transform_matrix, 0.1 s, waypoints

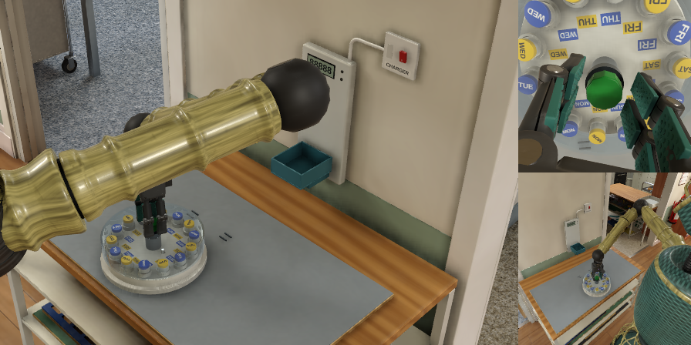R 576 -63 124, 0 0 -100, 51 86 0, 48. Base. Camera -396 -1066 1243, 66 48 -58, 60 -80 2
matrix: -0.857 0.515 -0.002 0.576 0.515 0.857 0.000 -0.063 0.001 -0.001 -1.000 0.124; gripper: 0.048
base: 0.000 0.000 0.000

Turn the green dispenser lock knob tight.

matrix: -0.862 0.506 -0.002 0.575 0.506 0.862 0.000 -0.064 0.001 -0.001 -1.000 0.157
base: 0.000 0.000 -0.001
